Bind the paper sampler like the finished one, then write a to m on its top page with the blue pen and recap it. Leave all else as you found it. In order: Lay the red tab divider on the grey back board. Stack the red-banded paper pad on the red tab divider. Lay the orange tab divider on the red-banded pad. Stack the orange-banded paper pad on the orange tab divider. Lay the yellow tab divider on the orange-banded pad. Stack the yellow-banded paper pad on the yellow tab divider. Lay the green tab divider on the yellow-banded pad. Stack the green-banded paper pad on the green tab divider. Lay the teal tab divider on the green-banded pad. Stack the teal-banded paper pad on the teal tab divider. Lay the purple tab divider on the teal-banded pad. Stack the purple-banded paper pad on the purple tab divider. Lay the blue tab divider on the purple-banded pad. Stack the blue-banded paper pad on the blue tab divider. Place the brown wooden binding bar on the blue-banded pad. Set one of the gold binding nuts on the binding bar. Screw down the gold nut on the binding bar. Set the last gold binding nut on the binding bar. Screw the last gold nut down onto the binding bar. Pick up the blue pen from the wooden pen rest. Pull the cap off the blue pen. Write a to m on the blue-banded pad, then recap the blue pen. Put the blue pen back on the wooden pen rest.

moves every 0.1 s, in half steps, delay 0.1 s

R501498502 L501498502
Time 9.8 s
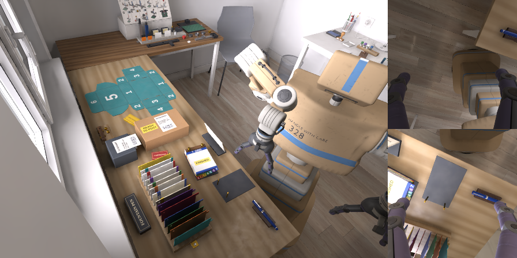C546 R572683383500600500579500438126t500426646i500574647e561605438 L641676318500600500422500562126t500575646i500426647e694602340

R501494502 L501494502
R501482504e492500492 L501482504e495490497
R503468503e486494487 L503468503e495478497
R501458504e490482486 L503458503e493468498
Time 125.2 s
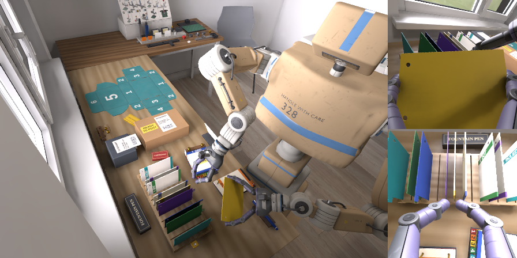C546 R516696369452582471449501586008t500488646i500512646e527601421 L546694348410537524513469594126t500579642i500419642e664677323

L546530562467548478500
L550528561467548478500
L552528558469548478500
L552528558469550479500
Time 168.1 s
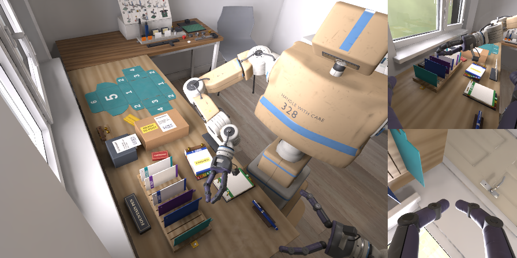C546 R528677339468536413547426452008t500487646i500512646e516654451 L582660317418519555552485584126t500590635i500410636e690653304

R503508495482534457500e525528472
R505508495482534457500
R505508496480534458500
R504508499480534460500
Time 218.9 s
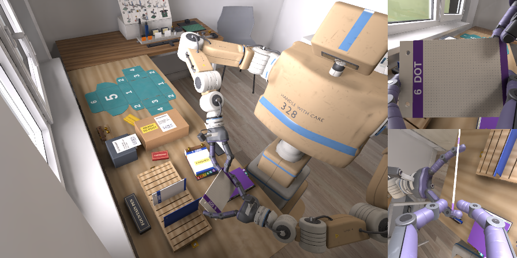C546 R538670364521570431442565549013t500484646i500514646e507610464 L535685348421522557554480582126t500581641i500420642e646663318

Lt500473508i500546508
R502492506 Lt500472508i500548508
R497488511t500503500i500497500 L505500503t500471508i500550508
R486486518505504503500t500505498i500492497 L512520505496500493500
R472490525510508506500t500503500i500497500 L521546509489500484500
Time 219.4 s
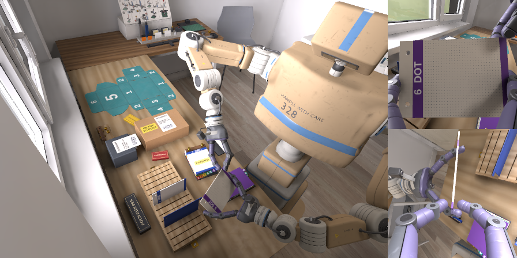C546 R536668366520571432442564550009t500487645i500513646e507608466 L536687349422525557554480582126t500581641i500421642e646663318

R449512516520514511500t500506498i500491497e505472488 L532576512485502475500
R429540505528522517500t500499502i500502502 L542596517481502468500
R426556496535526521500t500504499i500493498 L547598520474504466500
R435562489539526527500t500497501i500504502 L554588529468510465500
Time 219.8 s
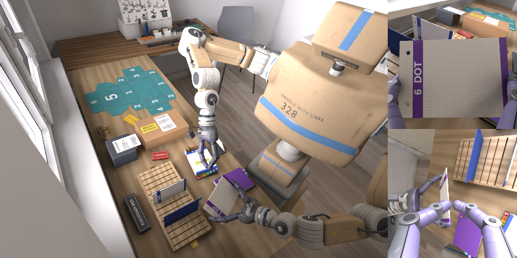C546 R524674369506581442444550566003t500489645i500509645e508604463 L542705352429545554551480584126t500581641i500421642e647664318

R458564474538524533500t500498501 L564568544462520467500e484482494
R491562459535522536500 L574540556460530474500
R530552444530516541500 L583510568461540480500
R557540436524508541500 L588486577467546484500
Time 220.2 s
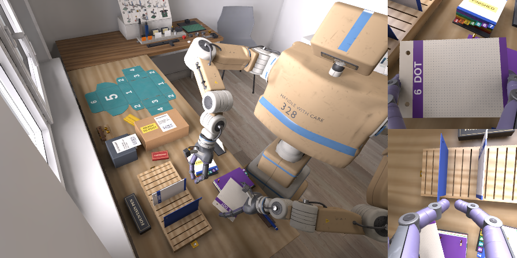C546 R516689362477592467449517584007t500488646i500511646e515602437 L557719362450573547562491578126t500581641i500421642e645663318

R546532450512504530500 L589472579470548488500
R523530471505502517500 L582470579473548491500
R507518490 L555488555482534495500
L527508530493518496500
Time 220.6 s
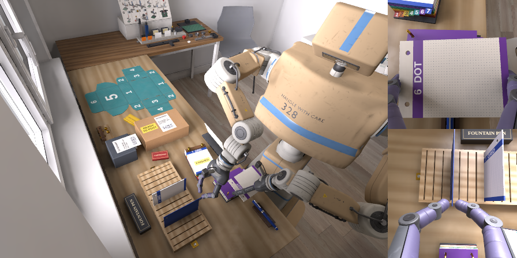C546 R523696353460588476449500586008t500487646i500511646e533607413 L575715378471586543584501554126t500581641i500421642e640658318

L510508512
L504500505500502500500
hold
hold
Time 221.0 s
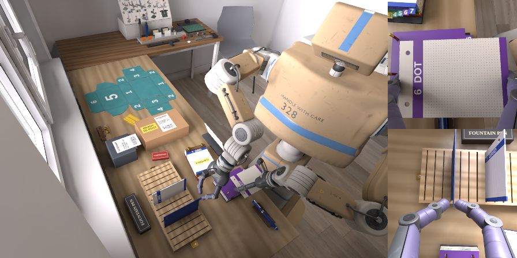C546 R523696353460588476449500586008t500487646i500511646e533607412 L577717380474587542586502550126t500581641i500421642e638658319

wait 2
R501498502
R499498502
L502498501
R501498504
hold
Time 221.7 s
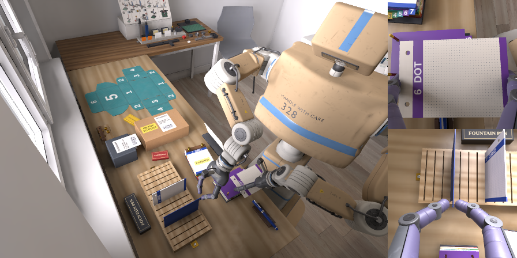C546 R523696353460588476449500586008t500487646i500511646e533607413 L577717380474587542586501550126t500581641i500421642e638658319

hold
R496506501 L488496516497500497500e475486513
R491516498 L473494528493498496500e454478527
R485524498 L455496525491498496500
R482528497 L446498515493498496500
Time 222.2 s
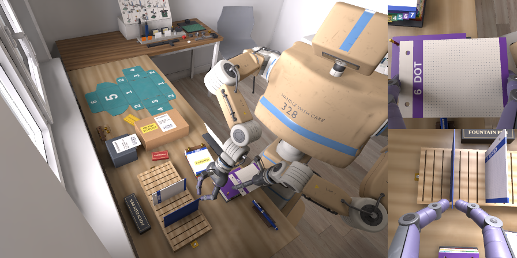C546 R522698353460588476449500586008t500487646i500511646e533609412 L574716382475588540586501551126t500581641i500421642e633656322

R487522497 L449502504
R495514495 L457506495496500501500
L475508492
R501498502t500506500i500496500 L490510494
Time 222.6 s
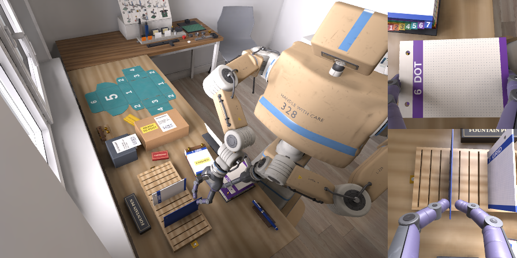C546 R519704352460588476449500586008t500487646i500511646e533613412 L563718383477590537586501551126t500581641i500421642e624651330

L498510499500498500500
Rt500506500i500495500 L500510500
Rt500500499i500495500 L502508501
R501498502501500502500t500505498i500497499 L502508501
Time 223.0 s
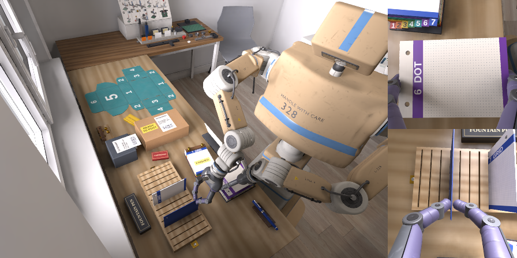C546 R519704352460588476449501586001t500491647i500508646e533613412 L562720383477590536586501552126t500581641i500421642e624652331

Rt500514493i500484491 L502510501
Rt500525486i500471480 L502510501
Rt500529481i500464472
hold
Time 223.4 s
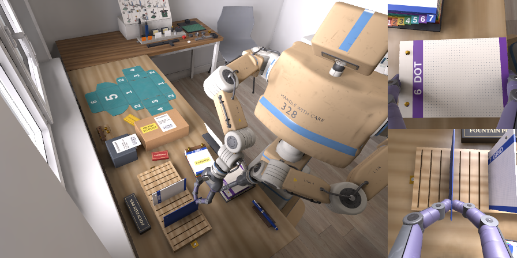C546 R519704352459588476449500586000t500493646i500505645e533613412 L562723383477590536586501552126t500581641i500421642e624653331

Ri500465474
Rt500528483
Lt500478508i500537509
Lt500493503i500512505
Lt500501499i500499499
Lt500502498i500497498
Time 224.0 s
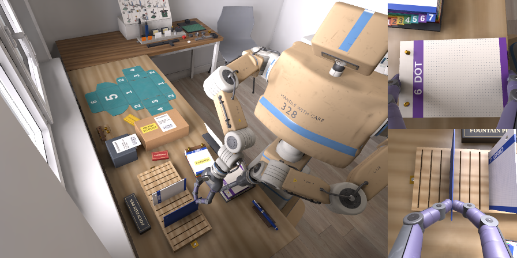C546 R519704351459588476449500586000t500494646i500505645e533613412 L562723383476590536586501552126t500583641i500420642e624654331

Lt500504497i500496497
Lt500509494i500491494
Li500490494
Lt500504497i500495497
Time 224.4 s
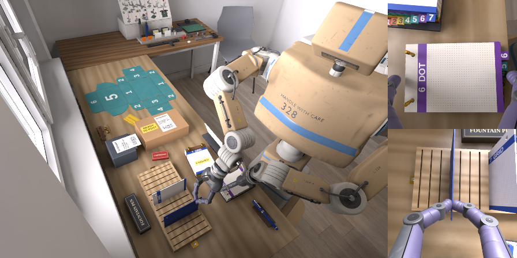C546 R519704351459588476449500586000t500494646i500505645e533613412 L562723383476590536586501552126t500589636i500413638e624654331

R501494504 L501494502t500500501
R501484504 L501478502i500501501
R504468505 L499458498501500502500
R508440508 L491446482510494506500
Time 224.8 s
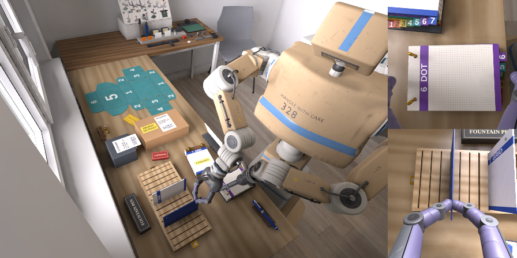C546 R518702351459588476449500586000t500494646i500505645e533613412 L561720383476590536585502552126t500591635i500410636e624653331

R512420507 L480442464524486510500
R517400508 L470442444533478516500
R522392511499498498500 L467448434539474520500
R524412512496492485500 L468448430542474526500
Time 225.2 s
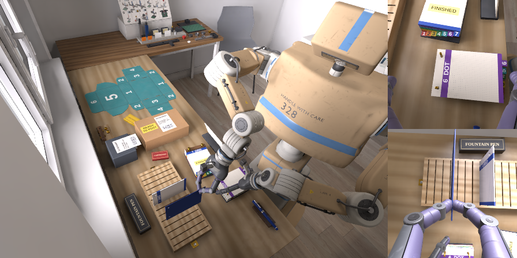C546 R522682354460588475448501586000t500494646i500505645e532598416 L555707372461577550577498564126t500591636i500410636e633653321

R525438514489484470500 L467446428543474527500
R526468518480476458500e426498593 L471444427539474529500
R529486523474470451500e417522612 L476444428537472529500
R535488530467468449500 L480444429538472531500
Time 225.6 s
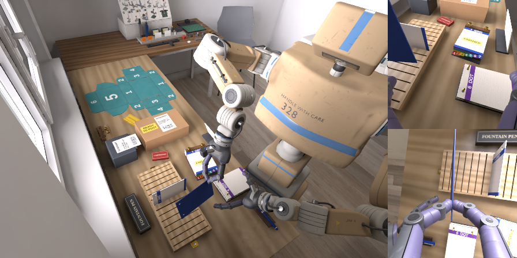C546 R527674356485591462440522577000t500494646i500505645e523595429 L549696358439553559566492575126t500591636i500410636e644658315

R539486535463468450500 L484442428538474531500
R537484535465474458500 L489450439530478527500e537520498
R533486530469480465500 L495462454523484523500
R522490519481488478500 L499478475512490513500
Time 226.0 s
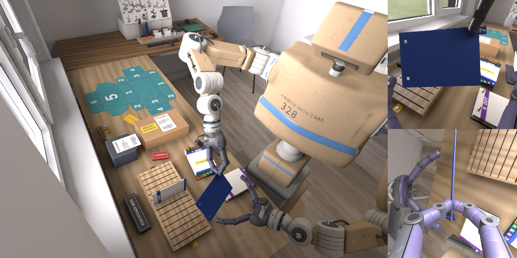C546 R537670363526576440440562552000t500494646i500505645e508608459 L545683342420522556554485583126t500591636i500410636e656665314

L502492493
L502496499
hold
hold
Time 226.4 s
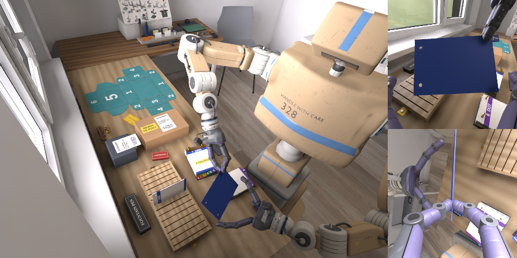C546 R538670364530573439442565549000t500494646i500505645e507610461 L545682341419520554552484584126t500591636i500410636e657666314

hold
hold
L501498504
hold
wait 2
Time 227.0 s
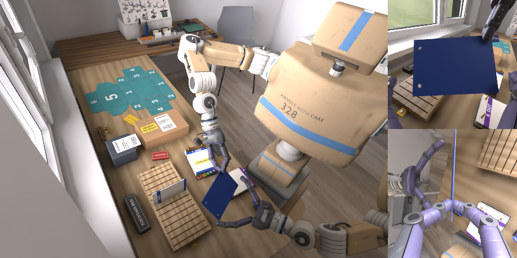C546 R538670364531573439442565549000t500494646i500505645e507610461 L544683342419520554552484584126t500591636i500410636e657666314

L492502508502502499500
L480506518505504496500
L468508528505506495500
L463510531505506495500
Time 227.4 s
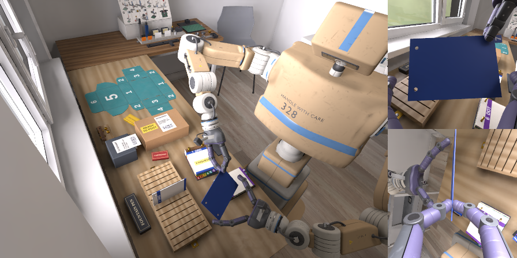C546 R538670364530573439442565549000t500494646i500505645e507610461 L540684345421520557554481582126t500591636i500410636e651665316

L468508528
L481504520
L493500510
L499498502
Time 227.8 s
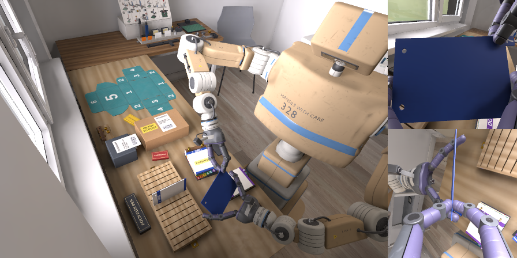C546 R537670364531573439442565549000t500494646i500505645e507610461 L535686349422520559555479581126t500591636i500410636e645664319

hold
Lt500493505i500506505
Lt500487508i500512508
Lt500487508i500513508
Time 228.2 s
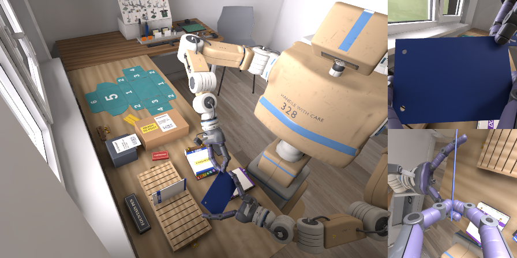C546 R537670364530573439442565549000t500494646i500505645e507610461 L534686349422521559555479581126t500586639i500413639e644664319

Lt500499500i500503501
Lt500499500i500506502
Lt500498501i500508503
Lt500493503i500511504
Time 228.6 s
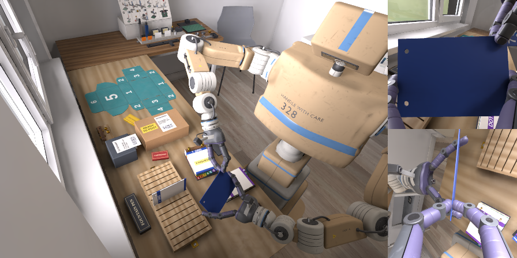C546 R537670364530573439442565549000t500494646i500505645e507610461 L534686349422521559555479581126t500584640i500418641e644664319

Li500510504
Lt500492503i500509504
hold
Lt500494503
hold
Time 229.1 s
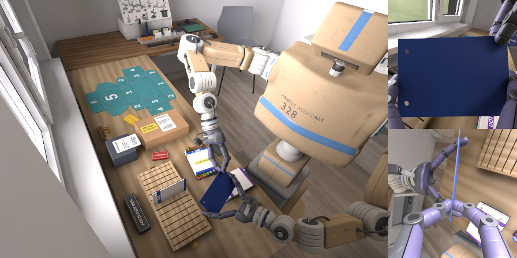C546 R537670364530573439442565549000t500494646i500505645e507610461 L534686349422521559555479581126t500582641i500418641e644664319

hold
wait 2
L504496499
hold
hold
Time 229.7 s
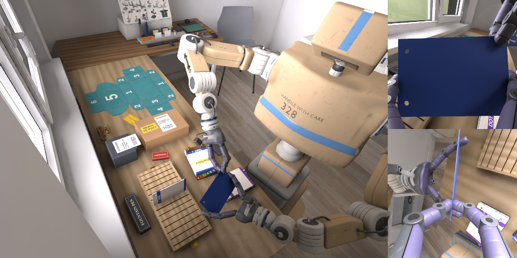C546 R537670364530573439442565549000t500494646i500505645e507610461 L535686349422521559555479581126t500582641i500418641e644664319

hold
Lt500486506i500521508
Lt500481507i500530509
Lt500480507i500531509
Lt500479508i500532509
Lt500479508i500533509
Lt500478508i500535509
Rt500522487i500472482 Lt500476508i500536509
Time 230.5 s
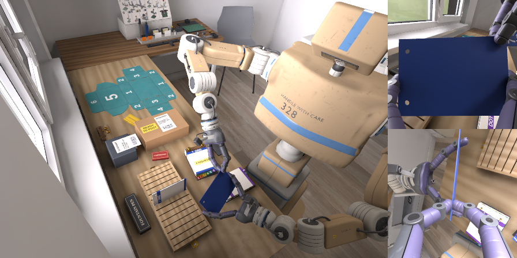C546 R537670364530573439442565549000t500494646i500505645e507610461 L535686349422521559555479581126t500581642i500420642e645664319

Rt500508496i500490495 Lt500475508i500538509
Rt500499500i500501500 Lt500474508i500539509
Rt500497500i500503500 Lt500474508i500541509
R504498501t500495500i500504500 Lt500473508i500543509
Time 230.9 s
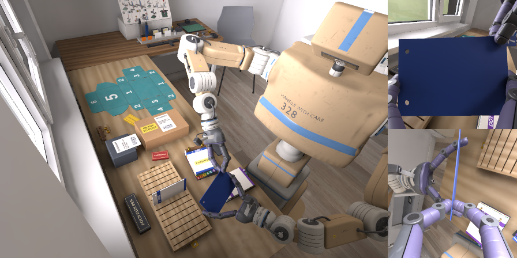C546 R537670364530573439442565549000t500493646i500506645e507610461 L535686349422521559555479581126t500580642i500420642e645664319

Rt500493500i500508501 Lt500472508i500544509
Li500546509
Ri500505501 Lt500471508i500548509
hold
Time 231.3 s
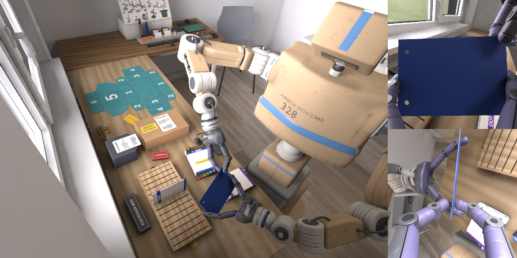C546 R538670364531573439442565549011t500486646i500513646e507610461 L534686349422521559555479581126t500580642i500420642e644664319

hold
R502496501
R499492504
R497486511t500501500 L505498503499502498500
R487484520503504503500t500505498i500493498 L518508514492506492500
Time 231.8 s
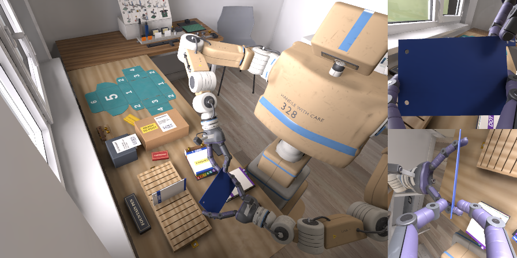C546 R537669365530573439442565549014t500484646i500515646e507610463 L535686349422521559555479581126t500580642i500420642e644663319

R473488528507510510500t500503500i500497500 L533520530482514486500
R456510527516520520500t500506498i500491497 L553532548469522479500
R444536524525528528500t500499501i500501501 L569542560460528474500
R447550519526532532500t500499501 L579546561457530473500
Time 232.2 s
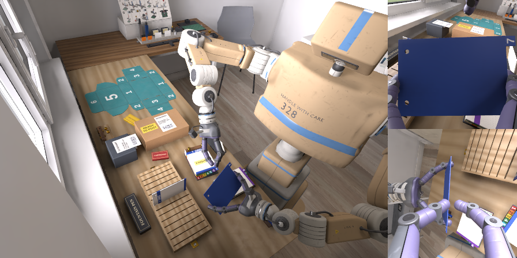C546 R529670370516580443442555560003t500489645i500509645e507607464 L543692357433540562563485577126t500580642i500420642e645662317

R455556517527532538500t500498501 L584548562457530473500
R465556516524528543500 L586548561456530475500e478472496
R471558514523526545500 L590548562456532477500
R477558515520520548500 L591546558459530480500
